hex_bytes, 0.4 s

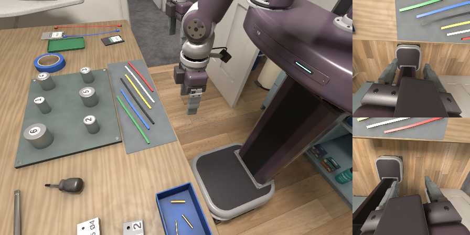R 26 337 687, 1 100 0, -54 0 84, 70. L 60 384 392, 0 100 0, -20 0 98, 70. Base. Camera 1317, 5 76 64, 100 -6 0

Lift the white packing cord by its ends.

B60A869B97EC8031267F79F0A4591180080CD46800800800800
